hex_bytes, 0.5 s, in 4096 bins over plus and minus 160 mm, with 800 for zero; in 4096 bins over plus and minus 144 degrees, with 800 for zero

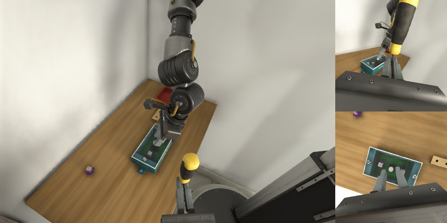R 15 510 341, -33 94 -2, -7 0 100, 26. L 78 433 164, -7 1 100, 100 0 7, 5. Camera 1326, 7 73 68, 100 -10 0

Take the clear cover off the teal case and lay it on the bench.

7FD8038B1800800800C3F800800800800800800FFF
